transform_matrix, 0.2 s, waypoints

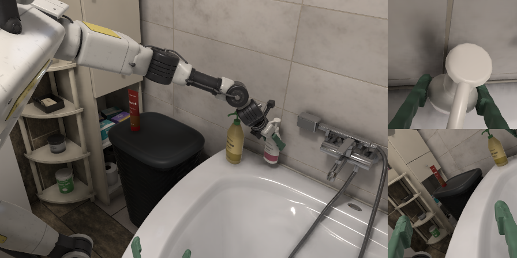R 431 -80 162, -1 100 -7, 93 -2 -38, 124. L 879 466 126, 56 36 -74, 54 -84 0, 64. Camera 451 -680 892, 7 85 -52, 100 -7 3
right matrix: 0.376 0.927 -0.005 0.431 0.067 -0.022 0.998 -0.080 0.924 -0.375 -0.070 0.162; gripper: 0.124
left matrix: 0.628 0.539 0.561 0.879 0.399 -0.842 0.362 0.466 0.668 -0.003 -0.744 0.126; gripper: 0.064

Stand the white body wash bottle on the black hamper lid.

right matrix: 0.375 0.927 -0.005 0.431 0.067 -0.022 0.998 -0.080 0.924 -0.375 -0.070 0.163
left matrix: 0.627 0.539 0.562 0.875 0.400 -0.842 0.362 0.462 0.669 -0.002 -0.744 0.128; gripper: 0.055
